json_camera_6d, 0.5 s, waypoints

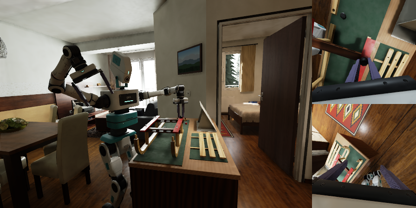R -299 -33 760, 45 87 22, -87 48 -12, 128. L 232 112 1323, 5 99 14, 98 -8 20, 30. Base. Camera 504, -5 -99 -14
{"right": {"position": [-0.299, -0.033, 0.760], "rotation": [0.214, 0.136, -0.967, -0.868, 0.480, -0.125], "gripper": 0.128}, "left": {"position": [0.232, 0.112, 1.323], "rotation": [-0.207, -0.122, 0.971, 0.977, -0.076, 0.199], "gripper": 0.030}, "base": [0.000, 0.000, 0.000]}

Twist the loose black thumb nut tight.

{"right": {"position": [-0.300, -0.032, 0.760], "rotation": [0.214, 0.136, -0.967, -0.868, 0.480, -0.125], "gripper": 0.128}, "left": {"position": [0.231, 0.111, 1.323], "rotation": [0.774, -0.133, 0.619, 0.631, 0.079, -0.772], "gripper": 0.001}, "base": [0.000, 0.000, 0.000]}
